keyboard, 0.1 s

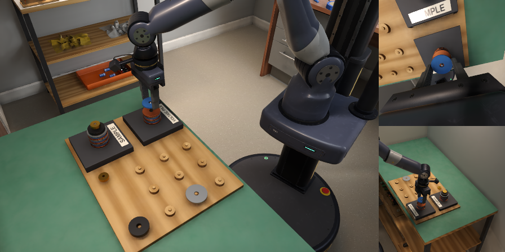R -115 543 706, 1 100 0, -59 0 80, 50. Base. Camera 656, 0 68 74, 100 -1 0

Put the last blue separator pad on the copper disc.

> f6 x13
